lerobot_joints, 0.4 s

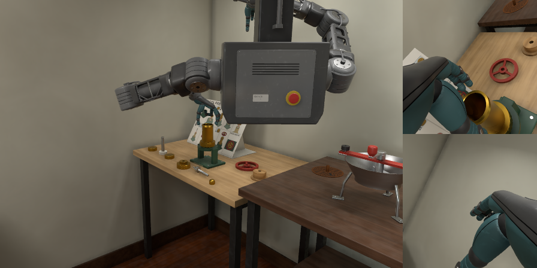R joints 125 16 -75 93 57 -102 80, 517 14 694, 52 1 -85, 84 -19 51, 96, tips 15 -12 123, 21 106 124, 4 106 125, -13 107 122. L joints 46 64 -50 114 -83 67 138, 453 211 216, 0 0 -100, -16 99 0, 75, tips 15 -2 124, 23 -92 126, 6 -92 125, -10 -40 66. Torso joints 407. Base. Camera -1128 220 564, 97 1 -25, 1 -100 0
{"right_j1.pos": 125.1, "right_j2.pos": 15.6, "right_j3.pos": -74.6, "right_j4.pos": 93.5, "right_j5.pos": 56.8, "right_j6.pos": -102.5, "right_j7.pos": 80.4, "right_grip.pos": 100, "right_thumb_x.pos": 15.0, "right_thumb_y.pos": -12.1, "right_thumb_z.pos": 123.1, "right_index_x.pos": 21.1, "right_index_y.pos": 105.7, "right_index_z.pos": 124.2, "right_middle_x.pos": 4.0, "right_middle_y.pos": 106.3, "right_middle_z.pos": 125.3, "right_ring_x.pos": -12.5, "right_ring_y.pos": 106.7, "right_ring_z.pos": 121.6, "left_j1.pos": 46.2, "left_j2.pos": 64.2, "left_j3.pos": -50.0, "left_j4.pos": 113.7, "left_j5.pos": -82.5, "left_j6.pos": 67.5, "left_j7.pos": 138.0, "left_grip.pos": 78, "left_thumb_x.pos": 15.2, "left_thumb_y.pos": -2.0, "left_thumb_z.pos": 124.5, "left_index_x.pos": 23.5, "left_index_y.pos": -92.0, "left_index_z.pos": 125.6, "left_middle_x.pos": 6.4, "left_middle_y.pos": -91.6, "left_middle_z.pos": 125.1, "left_ring_x.pos": -10.1, "left_ring_y.pos": -40.4, "left_ring_z.pos": 66.3, "t1.pos": 406.9, "forward.pos": 0.0, "left.pos": 0.0, "turn_left.pos": 0.0}

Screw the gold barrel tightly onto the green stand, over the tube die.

{"right_j1.pos": 125.1, "right_j2.pos": 15.6, "right_j3.pos": -74.6, "right_j4.pos": 93.5, "right_j5.pos": 56.8, "right_j6.pos": -102.5, "right_j7.pos": 80.4, "right_grip.pos": 100, "right_thumb_x.pos": 14.9, "right_thumb_y.pos": -12.0, "right_thumb_z.pos": 123.1, "right_index_x.pos": 21.1, "right_index_y.pos": 105.6, "right_index_z.pos": 124.3, "right_middle_x.pos": 3.9, "right_middle_y.pos": 106.3, "right_middle_z.pos": 125.3, "right_ring_x.pos": -12.6, "right_ring_y.pos": 106.7, "right_ring_z.pos": 121.6, "left_j1.pos": 44.4, "left_j2.pos": 63.8, "left_j3.pos": -51.0, "left_j4.pos": 112.7, "left_j5.pos": -83.7, "left_j6.pos": 65.5, "left_j7.pos": 136.8, "left_grip.pos": 78, "left_thumb_x.pos": 15.3, "left_thumb_y.pos": -1.8, "left_thumb_z.pos": 124.4, "left_index_x.pos": 23.5, "left_index_y.pos": -91.3, "left_index_z.pos": 125.0, "left_middle_x.pos": 6.3, "left_middle_y.pos": -91.6, "left_middle_z.pos": 125.2, "left_ring_x.pos": -10.1, "left_ring_y.pos": -40.6, "left_ring_z.pos": 65.6, "t1.pos": 406.9, "forward.pos": 0.1, "left.pos": 0.0, "turn_left.pos": 0.0}
